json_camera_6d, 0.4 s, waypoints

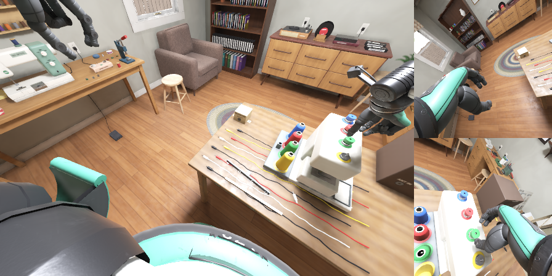R 503 -20 458, 2 64 77, 98 -15 11, 40, tips 14 19 124, 24 74 125, 7 74 126, -10 40 66, -22 39 60. L -270 -197 293, 6 53 84, -34 81 -48, 40, tips 15 -19 125, 24 -74 126, 6 -74 125, -10 -40 66, -21 -40 59. Base. Head 20 48. Camera 644, -2 -64 -77
{"right": {"position": [0.503, -0.020, 0.458], "rotation": [-0.187, -0.754, 0.629, 0.982, -0.155, 0.106], "gripper": 0.040, "thumb": [0.014, 0.019, 0.124], "index": [0.024, 0.074, 0.125], "middle": [0.007, 0.074, 0.126], "ring": [-0.010, 0.040, 0.066], "little": [-0.022, 0.039, 0.060]}, "left": {"position": [-0.270, -0.197, 0.293], "rotation": [0.938, 0.258, -0.232, -0.341, 0.806, -0.484], "gripper": 0.040, "thumb": [0.015, -0.019, 0.125], "index": [0.024, -0.074, 0.126], "middle": [0.006, -0.074, 0.125], "ring": [-0.010, -0.040, 0.066], "little": [-0.021, -0.040, 0.059]}, "base": [0.000, 0.000, 0.000], "head": [0.349, 0.838]}

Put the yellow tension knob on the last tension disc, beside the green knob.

{"right": {"position": [0.510, -0.035, 0.427], "rotation": [-0.296, -0.746, 0.596, 0.955, -0.237, 0.179], "gripper": 0.048, "thumb": [0.015, 0.015, 0.124], "index": [0.023, 0.078, 0.125], "middle": [0.007, 0.078, 0.126], "ring": [-0.010, 0.040, 0.066], "little": [-0.022, 0.039, 0.060]}, "left": {"position": [-0.270, -0.197, 0.293], "rotation": [0.938, 0.258, -0.232, -0.341, 0.806, -0.484], "gripper": 0.040, "thumb": [0.016, -0.019, 0.125], "index": [0.024, -0.075, 0.126], "middle": [0.006, -0.074, 0.125], "ring": [-0.010, -0.040, 0.066], "little": [-0.021, -0.040, 0.059]}, "base": [0.000, 0.000, 0.000], "head": [0.349, 0.838]}
